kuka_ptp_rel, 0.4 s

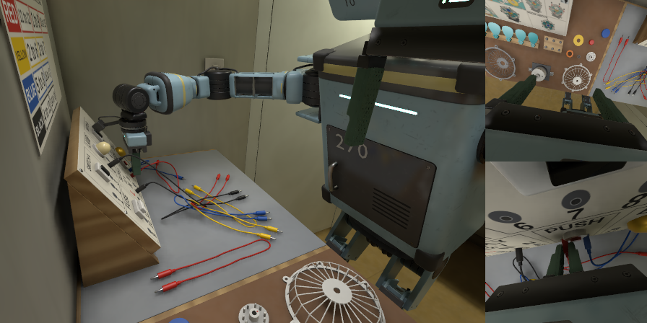R joints 100 57 -85 80 85 -85 22, 546 -416 89, 3 1 -100, 2 -100 -1, 10. L joints 148 47 -98 109 122 -101 63, 396 221 370, 0 0 -100, 0 -100 0, 110. Torso joints 464. Base. Camera 621 319 441, -47 -79 -41, -87 48 7

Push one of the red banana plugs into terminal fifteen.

R: PTP_REL {A1 0.19, A2 1.56, A3 0.26, A4 2.72, A5 -0.02, A6 -0.48, A7 1.14}
R: GRIP(0.3)
L: PTP_REL {A1 0.19, A2 0.32, A3 0.09, A4 0.49, A5 0.13, A6 -0.01, A7 0.22}
SET_base({forward 0.3, left 0.0, turn_left 0.03})
